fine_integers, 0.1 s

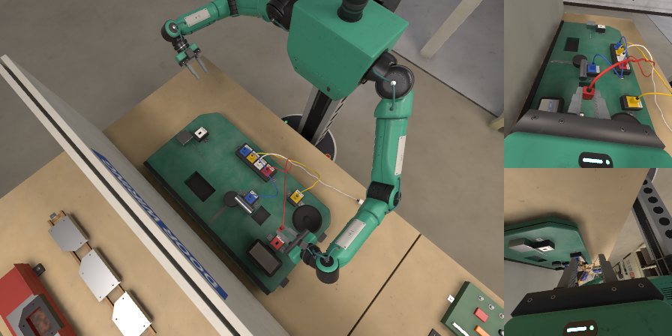R 389 -454 207, -2 75 -67, -100 -1 2, 42. L 653 316 216, -1 -83 -56, -100 6 -7, 21. Base. Camera 788 293 1145, -23 -24 -94, -71 71 0
38942,-45412,20690,-17333,17251,7938,4173,65289,31609,21613,15638,-17178,9046,2077,0,0,0

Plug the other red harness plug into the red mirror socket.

38941,-45412,20690,-17330,17243,7948,4173,67807,33860,19017,16357,-16354,8761,0,6,-3,-2
